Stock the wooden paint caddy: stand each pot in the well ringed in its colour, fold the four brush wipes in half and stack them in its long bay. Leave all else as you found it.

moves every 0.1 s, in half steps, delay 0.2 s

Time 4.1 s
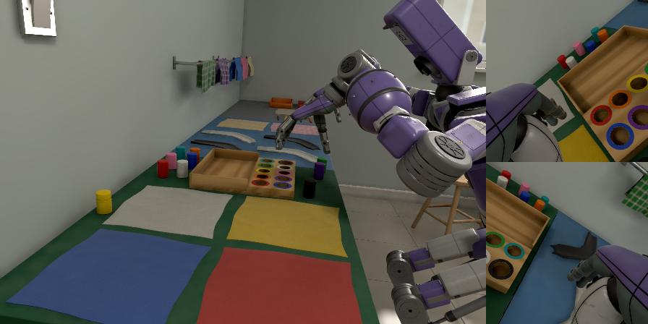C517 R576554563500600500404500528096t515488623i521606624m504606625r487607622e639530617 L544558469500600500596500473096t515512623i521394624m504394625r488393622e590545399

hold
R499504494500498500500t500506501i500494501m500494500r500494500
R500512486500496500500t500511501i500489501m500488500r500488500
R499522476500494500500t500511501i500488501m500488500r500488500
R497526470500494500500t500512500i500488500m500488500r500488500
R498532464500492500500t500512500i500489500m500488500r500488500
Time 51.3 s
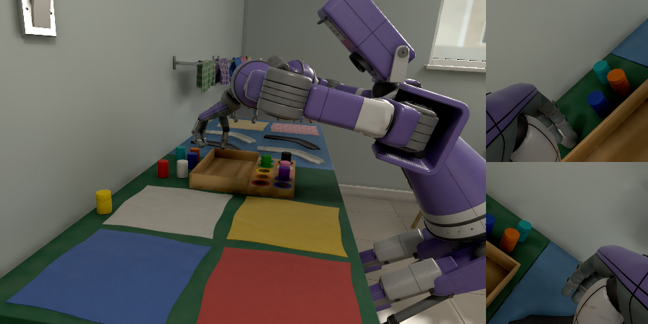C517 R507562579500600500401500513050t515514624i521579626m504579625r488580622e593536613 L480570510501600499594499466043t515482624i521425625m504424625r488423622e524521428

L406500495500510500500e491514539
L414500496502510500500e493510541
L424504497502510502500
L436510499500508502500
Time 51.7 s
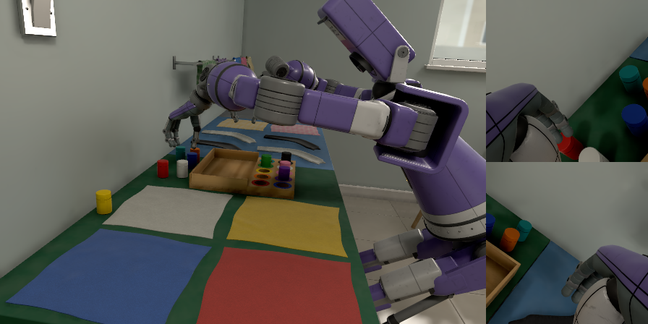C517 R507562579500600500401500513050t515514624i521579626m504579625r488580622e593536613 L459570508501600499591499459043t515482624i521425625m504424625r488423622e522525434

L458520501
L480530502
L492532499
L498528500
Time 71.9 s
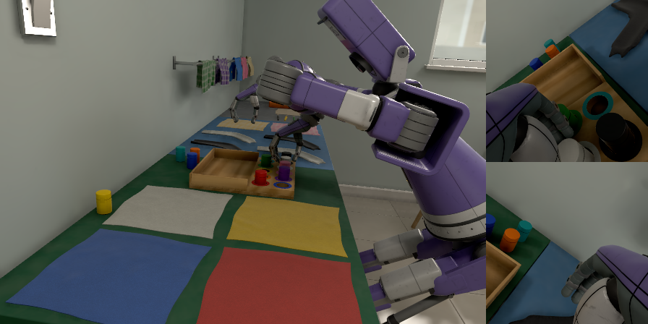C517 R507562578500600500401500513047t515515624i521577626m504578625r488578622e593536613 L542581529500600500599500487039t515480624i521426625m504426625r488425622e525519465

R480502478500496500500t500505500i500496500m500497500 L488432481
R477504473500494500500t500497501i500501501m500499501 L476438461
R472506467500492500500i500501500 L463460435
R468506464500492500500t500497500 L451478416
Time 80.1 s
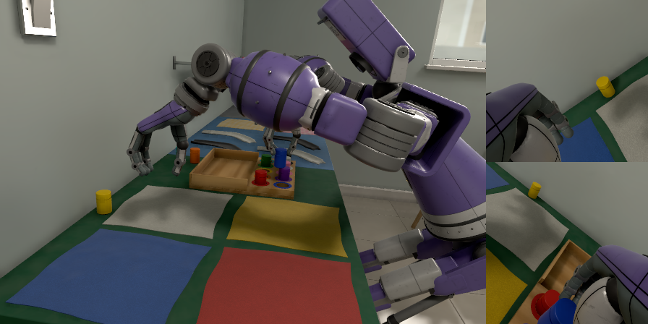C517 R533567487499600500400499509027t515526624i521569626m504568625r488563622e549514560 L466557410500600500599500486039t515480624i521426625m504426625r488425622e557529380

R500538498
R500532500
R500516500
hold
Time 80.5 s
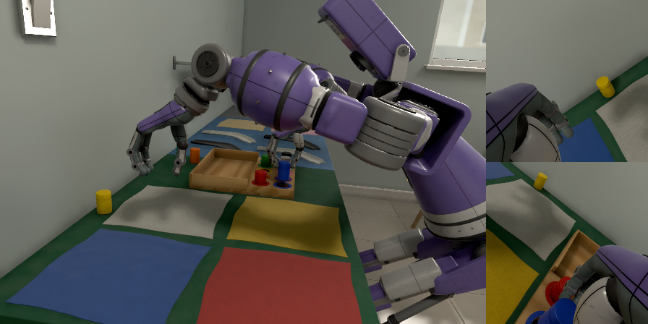C517 R535576486501600500400501510027t515526624i521569626m504568625r488563622e547518557 L466557410500600500599500486039t515480624i521426625m504426625r488425622e557529380

hold
R500502500
R500504498
R500506498
R500506498
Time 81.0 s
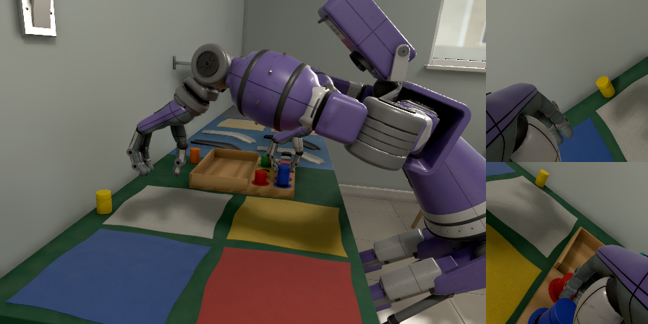C517 R535578486500600500400500510027t515526624i521569626m504568625r488563622e547519557 L466557410500600500599500486039t515480624i521426625m504426625r488425622e557529380

R500508500
R500510500t500513497i499489497m500497499
R500510500
R500510500
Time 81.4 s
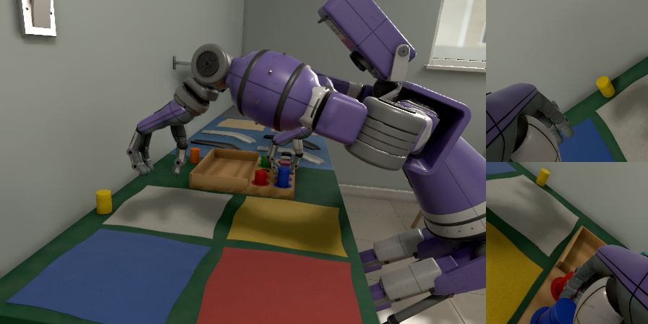C517 R535580486500600500400500509027t515526624i521569626m504568625r488563622e546520557 L466557410500600500599500486039t515480624i521426625m504426625r488425622e557529380

R500510500
R500510500
R500510500
R500510500
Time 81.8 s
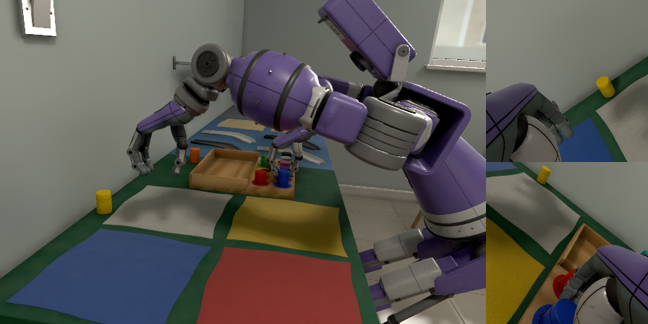C517 R535582486500600500400500510027t514526624i521568625m504568625r488563622e546522557 L466557410500600500599500486039t515480624i521426625m504426625r488425622e557529380

hold
hold
hold
Rt501507499i500495499m500499500
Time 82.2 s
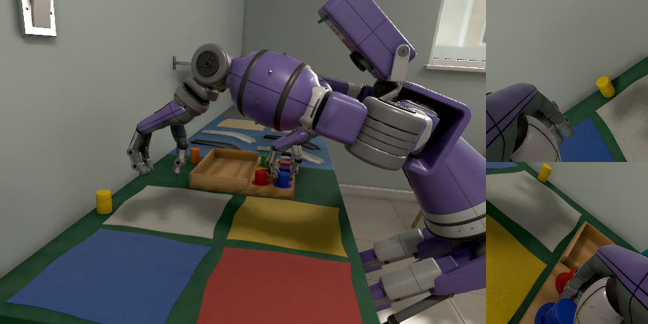C517 R535583485500600500400500510027t514526624i520568625m504568625r488563622e546523556 L466557410500600500599500486039t515480624i521426625m504426625r488425622e557529380

Rt500501500i500499500m500499500
Rt500499500i500501500m500501500r500501500
Rt500499500i500502500m500502500r500502500
Rt500498500i500502500m500503500r500503500
Rt500498500i500503500m500503500r500504500
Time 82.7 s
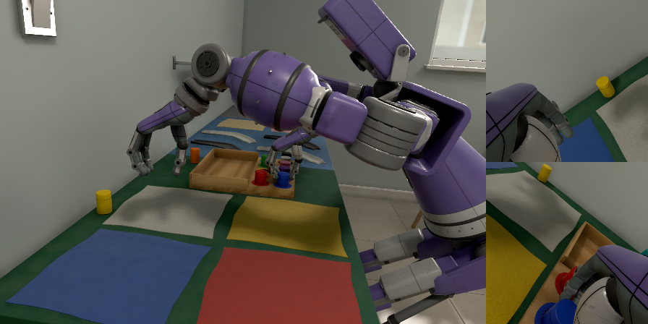C517 R535583486500600500400500510030t513524624i521569626m504568625r488563622e546523556 L466557410500600500599500486039t515480624i521426625m504426625r488425622e557529380

Rt500497500i500503500m500503500r500504500
Rt501497500i500503500r500506500
Rm500502500r500507500
Rt501499500
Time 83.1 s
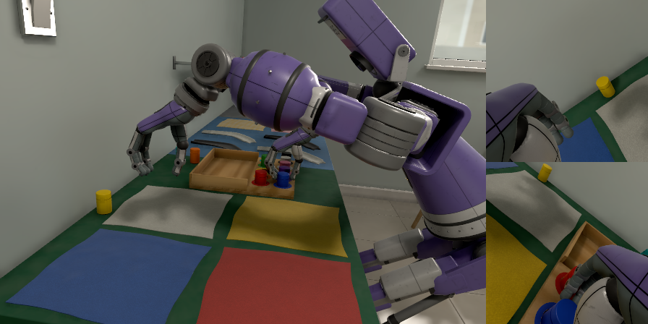C517 R535584486500600500400500510035t513522624i521572626m503572625r488568622e546523556 L466557410500600500599500486039t515480624i521426625m504426625r488425622e557529380

hold
hold
R500486500t501498500i500501500m501502500r500502500
R500468500e504474500
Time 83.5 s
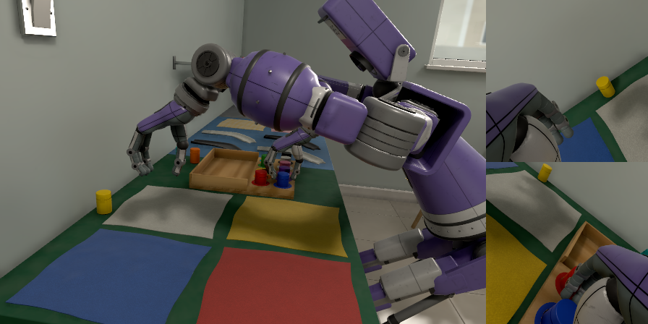C517 R535584486500600500400500510039t514520624i521574626m503574625r488574622e546523556 L466557410500600500599500486039t515480624i521426625m504426625r488425622e557529380

R500448502m500501500r500501500
R493438505
R473446521500496500500
R451464539500494500500
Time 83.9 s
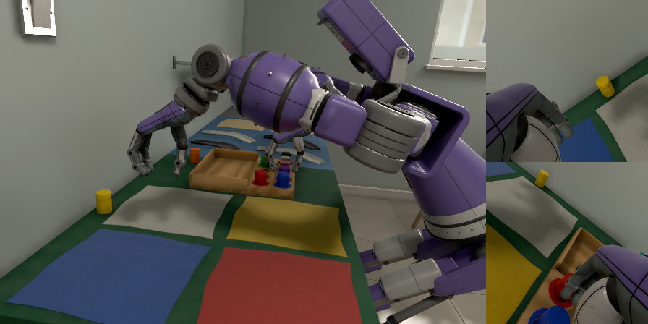C517 R535576486500600500400500510042t515518624i521575626m504575625r488576622e547519557 L466557410500600500599500486039t515480624i521426625m504426625r488425622e557530380

R429482556500490500500
R418494565500488500500e528512576
R416502567500488500500e528516570
R414502569500488502500e527518562
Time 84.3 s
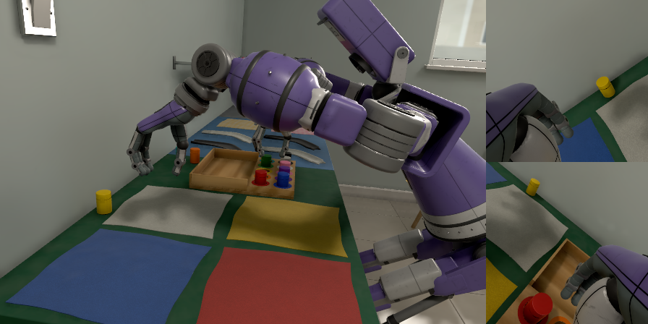C517 R524569494501600500400501504042t515518624i521575626m504575625r488576622e550517567 L466557410500600500599500486039t515480624i521426625m504426625r488425622e557529380

R414504569500488502500e526520553 L500502500
R414500567500488502500
R414500569500488500500
R416502567500488500500
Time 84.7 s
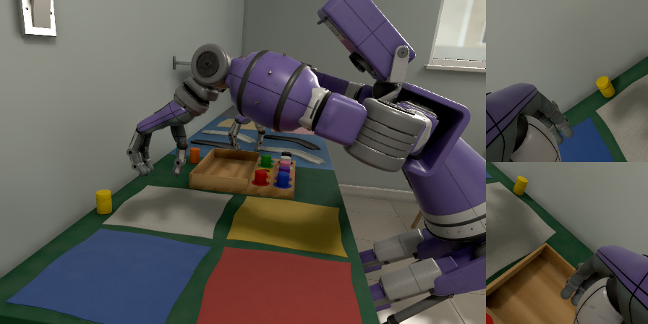C517 R509570506500600500400500497042t515518624i521575626m504575625r488576622e556520580 L466557410500600500599500486039t515480624i521426625m504426625r488425622e557529380

R414500567500488502500
R414502567500486502500e503514508
R414500569500486502500
R416500567500488500500
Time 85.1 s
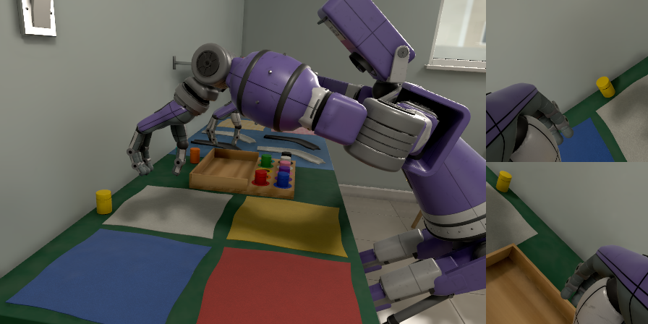C517 R489570522500600500401500487042t515518624i521575626m504575625r488576622e559525586 L466557410500600500599500486039t515480624i521426625m504426625r488425622e557529380

R416502565502488500500
R416502565502488502500
R416502565500488502500
R420500563500488502500
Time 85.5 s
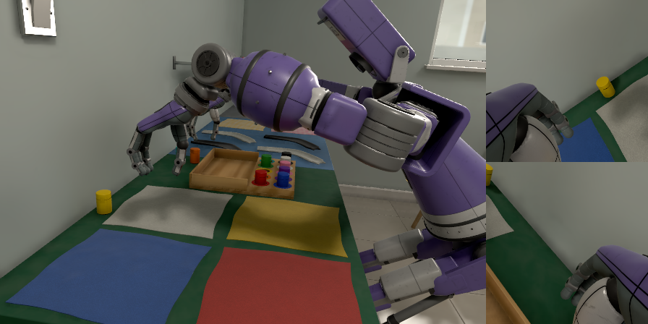C517 R474570534501600500402501479042t515518624i521575626m504575625r488576622e557528584 L466557410500600500599500486039t515480624i521426625m504426625r488425622e557529380

R429502554502490502500
R440506545502492502500
R460518530
R478530516500496500500
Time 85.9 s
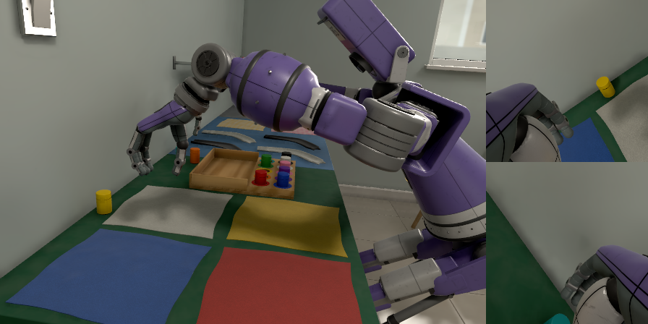C517 R457570547500600500404500471042t515518624i521575626m504575625r488576622e551531574 L466557410500600500599500486039t515480624i521426625m504426625r488425622e557529380

R491534507
R496532502
R498518500
hold
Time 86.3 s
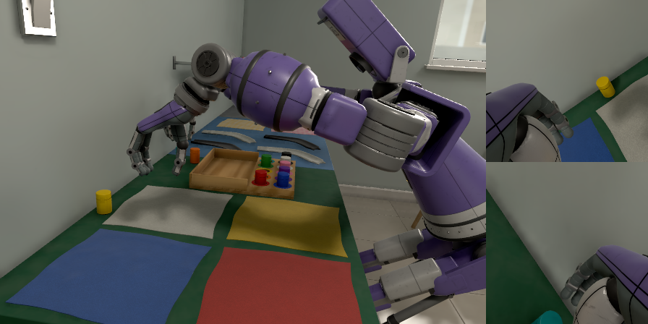C517 R452576551501600499405500468042t515518624i521575626m504575625r488576622e547534566 L466557410500600500599500486039t515480624i521426625m504426625r488425622e557529380

hold
hold
R500508502
R500516502
R500522500
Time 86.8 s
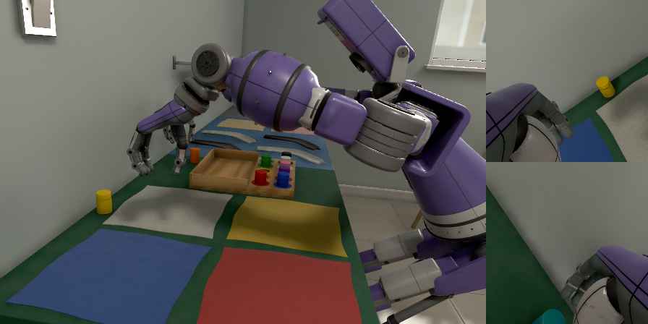C517 R452578551500600500405500468042t515518624i521575626m504575625r488576622e547535566 L466557410500600500599500486039t515480624i521426625m504426625r488425622e557529380

R500524500
R500524500
R500520500
R500516500
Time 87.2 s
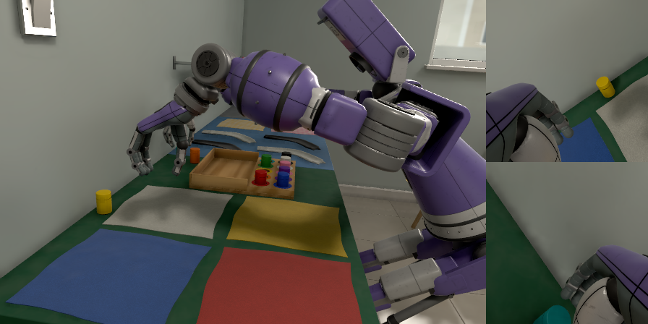C517 R452582551500600500405500468042t515518624i521575626m504575625r488576622e547537566 L466557410500600500599500486039t515480624i521426625m504426625r488425622e557529380

R500514500e504500502
hold
hold
hold
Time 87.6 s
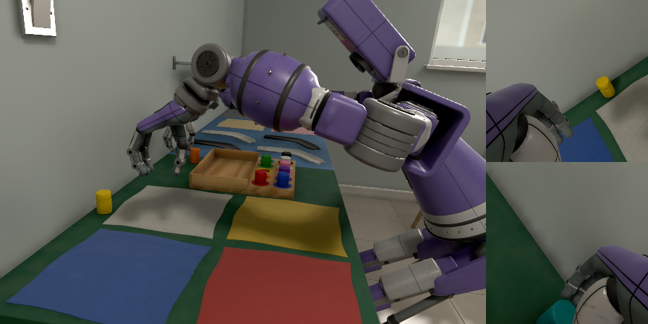C517 R452586551500600500405500468042t515518624i521575626m504575625r488576622e547539566 L466557410500600500599500486039t515480624i521426625m504426625r488425622e557529380

Rt500503500i500496500m500498500r500497500
Rt500505500i500494500m500492500r500494500
Rt500505500i500494500m500494500
Rt500505500i500494500m500495500r500494500
Rt500504500m500496500r500495500
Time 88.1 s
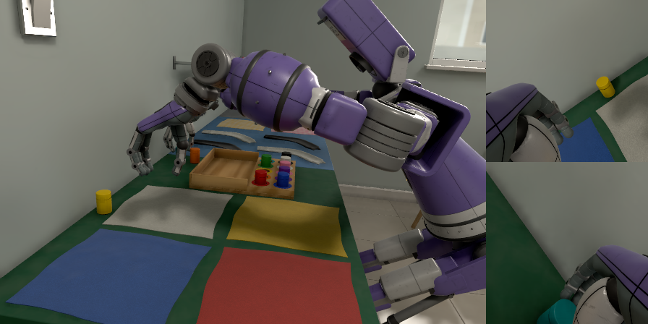C517 R452586551500600500405500468037t515521624i521572626m504572625r488573622e547539566 L466557410500600500599500486039t515480624i521426625m504426625r488425622e557529380

Rt500501499i500498499m501500500r500494500
Rt500506499i500496499m500500499r500495500
Rt501511497i500493498m500499499
Rt501513497i500492498m500498499
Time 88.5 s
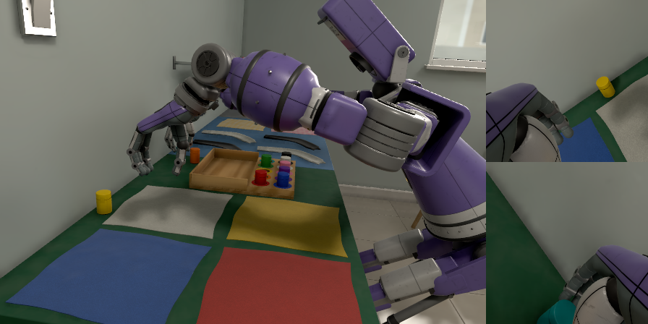C517 R452586551500600500405500468029t515523625i521568626m504567625r488567622e547539566 L466557410500600500599500486039t515480624i521426625m504426625r488425622e557529380

Ri500491498m500497500r500499500
hold
Rt502512497m500496499
Ri499490498
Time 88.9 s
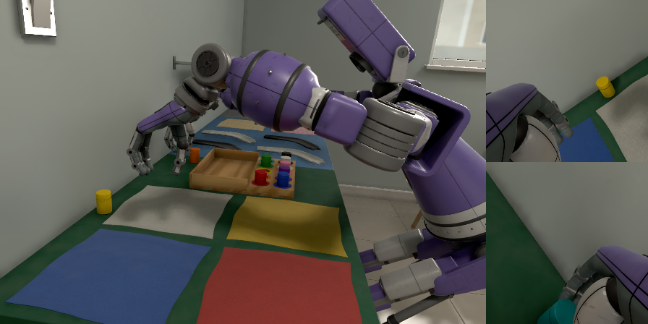C517 R452586551500600500405500468027t515525624i521568626m504568625r488563622e547539566 L466557410500600500599500486039t515480624i521426625m504426625r488425622e557529380

R500498500
R500482500i499490497
R500464500
R500442500
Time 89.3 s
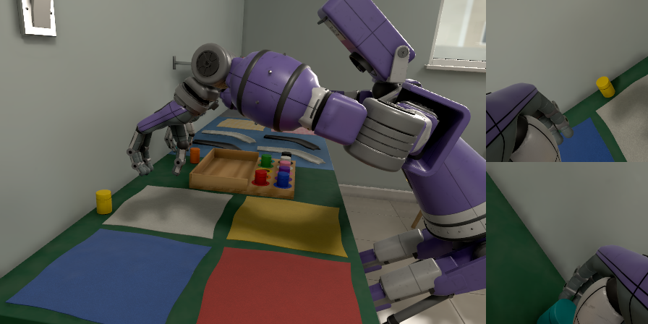C517 R452586551500600500405500468027t515525624i521568626m504567625r488562622e547539566 L466557410500600500599500486039t515480624i521426625m504426625r488425622e557529380

R502428500
R508420499
R520424498
R545448497
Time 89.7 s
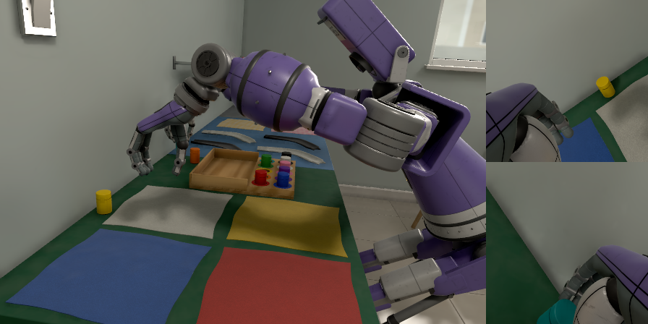C517 R452575551500600500405500468027t515525624i521567625m504567625r488562622e547533566 L466557410500600500599500486039t515480624i521426625m504426625r488425622e557529380

R565478495e548486592
R585496496500500500500
R597500493
R602502492
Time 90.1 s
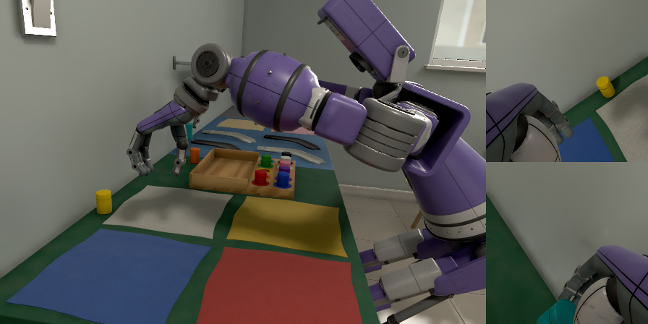C517 R458564550500600500405500468027t515525624i521567625m504567625r488562622e553528577 L466557410500600500599500486039t515480624i521426625m504426625r488425622e557529380

R604502490e568496572
R604502490e565494562
R604502490498498498500e562498553
R606502492e565500550
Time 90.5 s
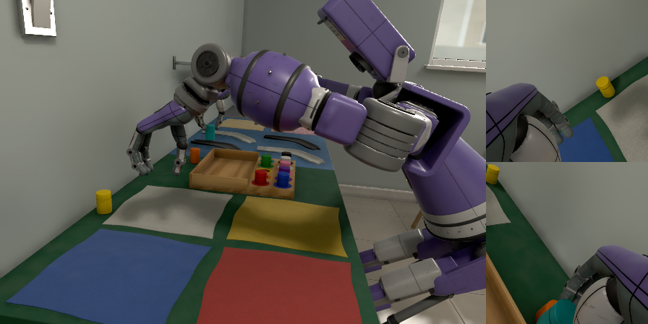C517 R480564549499600500405499468027t515525624i521567625m504567625r488562622e566528595 L466557410500600500599500486039t515480624i521426625m504426625r488425622e557529380

R604502492500498498500e563498544
R606504492
R604502490
R598504491498498498500
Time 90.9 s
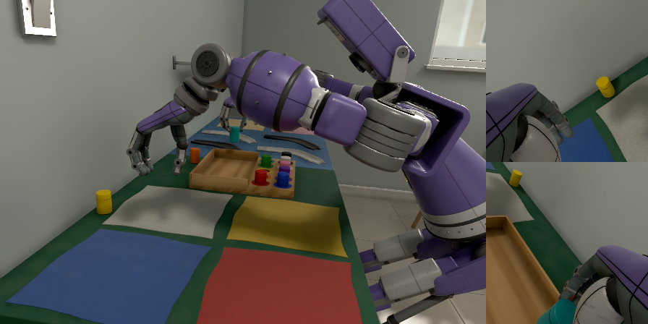C517 R501565547499600500405499468027t515525624i521567625m504567625r488562622e579527605 L466557410500600500599500486039t515480624i521426625m504426625r488425622e557529380

R589506492
R571516494
R551528496
R527540497e519508508
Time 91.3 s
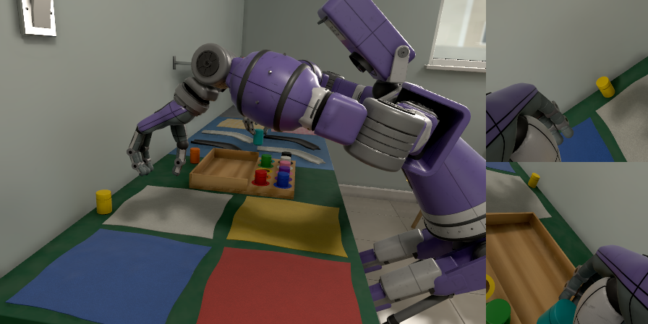C517 R521565545499600500406499467027t515525624i521567625m504567625r488562622e592528611 L466557410500600500599500486039t515480624i521426625m504426625r488425622e557529380

R510546499
R502542498
R500536498
R500524500
